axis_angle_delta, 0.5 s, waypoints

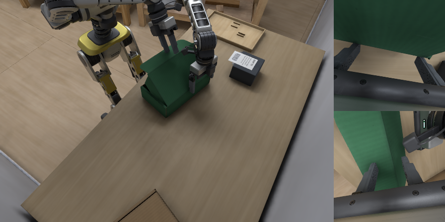R 469 19 1095, 50 0 -87, 87 0 50, 48. L 609 67 978, 8 0 -100, 0 100 0, 110. Base. Camera 947 -458 1696, -39 37 -84, 69 72 0

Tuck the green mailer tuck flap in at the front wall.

right position: 0.5 0.0 -3.5; rotation: 0.26 -0.96 0.11 0.1
left position: -0.1 -0.1 0.0; rotation: -0.33 0.80 -0.49 0.2
